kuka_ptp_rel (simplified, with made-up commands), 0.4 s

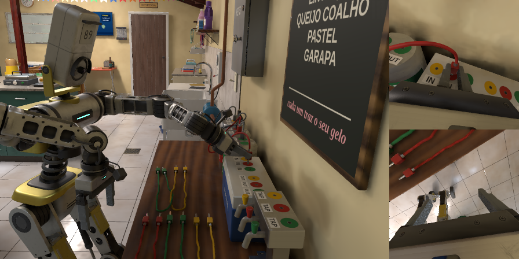R joints -29 121 24 126 108 -68 46, 343 -291 103, 0 0 -100, 0 -100 0, 110. L joints 92 0 -91 52 36 -79 82, 698 57 187, 77 35 -53, 40 -91 -1, 17. Torso joints 408. Base. Camera 768 -912 553, -24 93 -28, 97 26 2

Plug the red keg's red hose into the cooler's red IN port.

R: PTP_REL {A1 -0.43, A2 0.33, A3 0.23, A4 -0.42, A5 0.25, A6 0.09, A7 -0.19}
L: PTP_REL {A1 -2.26, A2 -0.56, A3 0.03, A4 -1.65, A5 -0.36, A6 1.37, A7 0.04}
L: GRIP(0.4)
